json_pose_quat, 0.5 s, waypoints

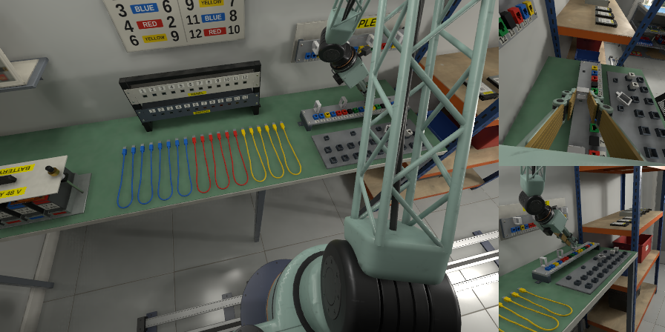R 707 -470 946, -1 -71 -71, -100 0 0, 31. Base. Camera 48 195 1579, 53 -12 -84, -22 -98 0
{"arm": {"position": [0.707, -0.470, 0.946], "rotation": [0.272, 0.652, -0.654, 0.269], "gripper": 0.031}, "base": [0.000, 0.000, 0.000]}

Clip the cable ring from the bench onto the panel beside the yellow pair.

{"arm": {"position": [0.707, -0.469, 0.933], "rotation": [0.271, 0.653, -0.654, 0.269], "gripper": 0.023}}
